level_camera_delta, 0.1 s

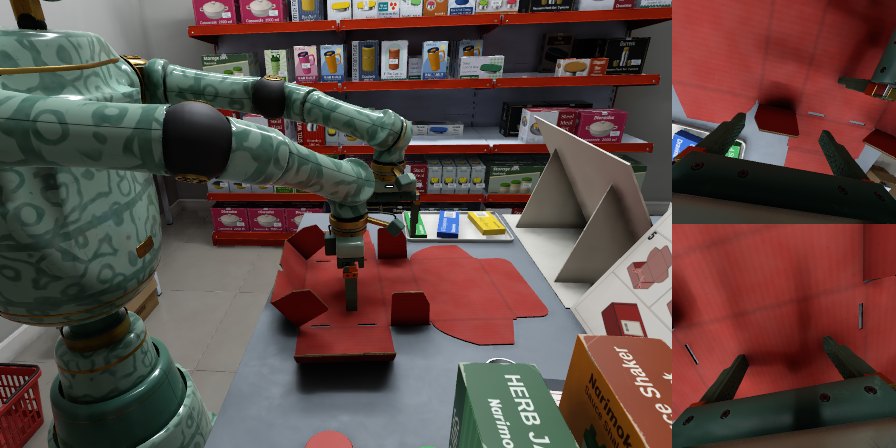R 14 436 666, 0 100 0, 0 0 -100, 104. L 97 381 801, -1 100 -2, -100 -1 0, 102. Base. Camera 1301, -1 41 91, 100 3 0

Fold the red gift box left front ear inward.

R501509499500500500501 L483501501500500501500 B500500500
